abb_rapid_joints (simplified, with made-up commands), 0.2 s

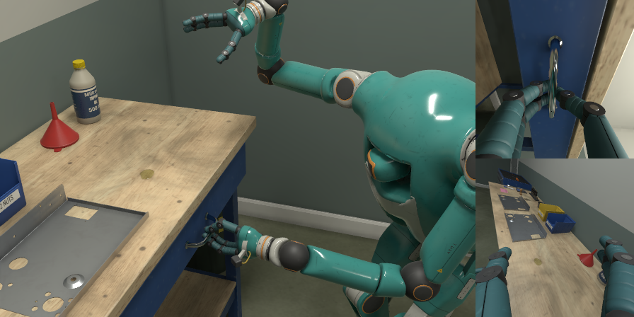R joints 48 82 47 127 -104 90 -82, 468 -378 1226, 95 12 -29, 23 -89 39, 126, tips 0 -75 146, 12 74 147, -12 74 147. L joints 46 0 -21 89 -124 25 -48, 574 -154 802, 59 -80 -3, 2 -2 100, 0, tips 0 4 145, 12 -7 147, -12 -10 147. Torso joints 377. Camera 952 875 1643, -36 -79 -50, -90 43 -3
T_ROB_R: MoveAbsJ [48.4,81.9,46.5,126.6,-103.9,90.3,-82.3], v10, fine, tool0;
T_ROB_R: g_MoveTo 126.1;
T_ROB_R: Set_thumb [0.0,-74.9,145.6];
T_ROB_R: Set_index [11.5,73.6,146.7];
T_ROB_R: Set_middle [-11.5,73.6,146.7];
T_ROB_L: MoveAbsJ [45.8,0.3,-20.8,88.8,-124.0,25.0,-48.4], v10, fine, tool0;
T_ROB_L: g_MoveTo 0.0;
T_ROB_L: Set_thumb [0.0,4.5,145.3];
T_ROB_L: Set_index [11.5,-7.3,146.5];
T_ROB_L: Set_middle [-11.5,-9.6,147.4];
Set_torso [376.6];

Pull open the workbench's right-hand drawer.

T_ROB_R: MoveAbsJ [48.4,82.1,46.4,126.6,-104.0,90.3,-82.2], v10, fine, tool0;
T_ROB_L: MoveAbsJ [37.3,4.2,-20.6,100.1,-124.6,28.3,-46.7], v300, fine, tool0;
T_ROB_L: g_MoveTo 0.3;
T_ROB_L: Set_thumb [0.0,-22.8,126.6];
T_ROB_L: Set_index [11.5,14.7,134.7];
T_ROB_L: Set_middle [-11.5,14.7,134.4];
